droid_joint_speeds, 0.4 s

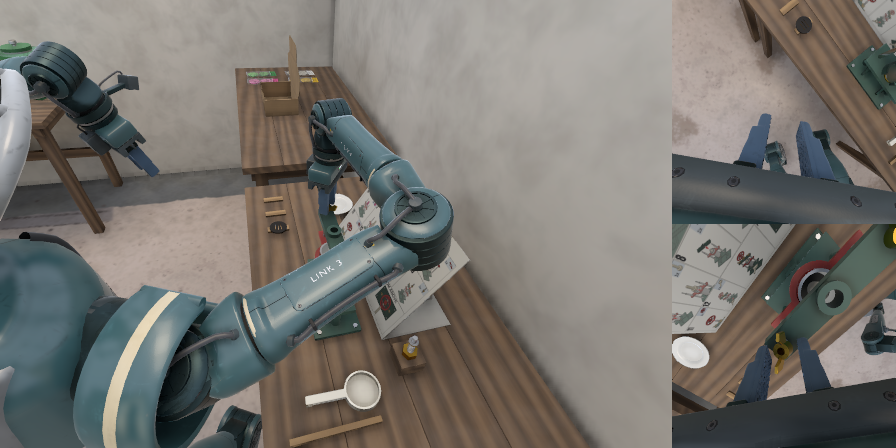R joints 118 51 -110 90 -73 91 136, 493 -295 284, 1 0 -100, -99 17 -1, 30. L joints 111 32 -76 112 -80 95 57, 404 63 377, 31 -15 -94, -44 -90 0, 30. Torso joints 327. Base. Camera -79 -402 749, 74 11 -67, 19 -98 5

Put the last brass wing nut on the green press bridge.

[-0.11, -0.34, 0.09, -0.49, 0.04, 0.06, -0.51, 0.54, 0.00, -0.01, 0.00, 0.00, 0.00, 0.00, 0.00, 0.73, 0.000, 0.000, 0.000, 0.000]
